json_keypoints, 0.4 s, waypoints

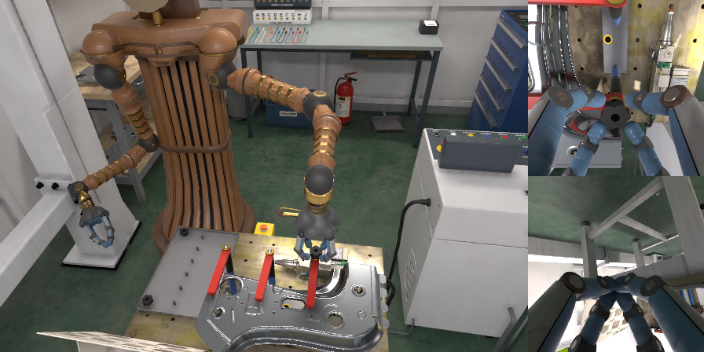R 467 -279 -6, 58 58 -58, -7 74 67, 6, tips 0 -14 178, 11 -2 179, 1 11 178, -10 -1 179. L 721 635 315, 0 0 -100, -75 -66 0, 44, tips 0 32 179, 33 0 179, 0 -32 179, -32 0 179. Base. Camera 1513 615 1233, -78 -12 -62, -12 99 -5
{"right": {"points": [397.3, -348.4, 63.2, 467.7, -288.9, -14.7, 465.9, -269.6, 2.9], "thumb": [0.0, -14.4, 178.2], "index": [11.1, -2.2, 178.8], "middle": [0.9, 11.4, 178.5], "ring": [-10.4, -0.7, 179.0]}, "left": {"points": [721.1, 635.5, 434.6, 696.7, 614.2, 314.7, 744.9, 656.3, 314.5], "thumb": [0.0, 31.8, 178.9], "index": [32.8, -0.1, 179.2], "middle": [0.3, -31.8, 178.8], "ring": [-31.8, 0.0, 178.7]}, "base": [0.0, 0.0, 0.000]}

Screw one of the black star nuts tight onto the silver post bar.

{"right": {"points": [397.3, -349.2, 63.0, 467.4, -287.4, -12.9, 466.0, -272.6, 0.5], "thumb": [0.0, -12.1, 176.9], "index": [7.4, -2.3, 177.0], "middle": [0.7, 7.7, 176.5], "ring": [-6.2, 0.0, 176.6]}, "left": {"points": [720.3, 635.1, 434.6, 716.7, 603.4, 314.6, 723.3, 666.7, 314.5], "thumb": [0.0, 31.8, 179.0], "index": [32.6, -0.1, 179.3], "middle": [0.3, -30.9, 178.7]}, "base": [0.2, -0.3, 0.000]}
